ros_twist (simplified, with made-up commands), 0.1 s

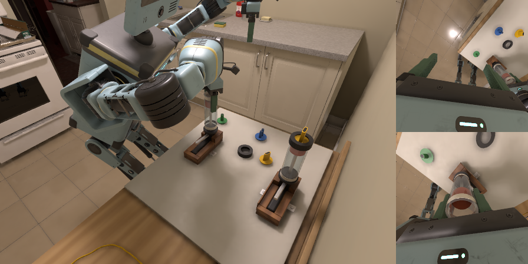R 399 -98 208, -1 0 -100, 51 -86 0, 51. L 516 189 379, 0 0 -100, 0 -100 0, 110. Base. Camera 516 -781 657, -18 74 -64, 98 21 -4

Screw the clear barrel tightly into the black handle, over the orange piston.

right_twist: {linear: {x: 0.000, y: 0.000, z: 0.000}, angular: {x: 0.00, y: 0.00, z: -1.92}}
right_gripper: {position: 0.041}
left_twist: {linear: {x: 0.000, y: 0.000, z: 0.000}, angular: {x: 0.00, y: 0.00, z: 0.00}}
left_gripper: {position: 0.110}
cmd_vel: {linear: {x: 0.000, y: 0.000}, angular: {z: 0.00}}
